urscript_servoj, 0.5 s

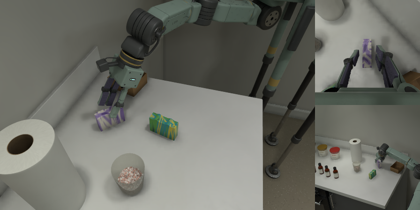R joints -41 105 -88 39 -99 77 32, 642 688 74, 35 39 -85, 75 -66 1, 46. Torso joints 593. Camera 367 1075 548, 22 -66 -72, -95 -30 -2
servoj([-0.7130, 1.8354, -1.5313, 0.6722, -1.7248, 1.3358, 0.5544])
rq_move(158)
set_torso([0.593])

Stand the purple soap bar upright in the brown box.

servoj([-0.7182, 1.8311, -1.5331, 0.6604, -1.7269, 1.3286, 0.5493])
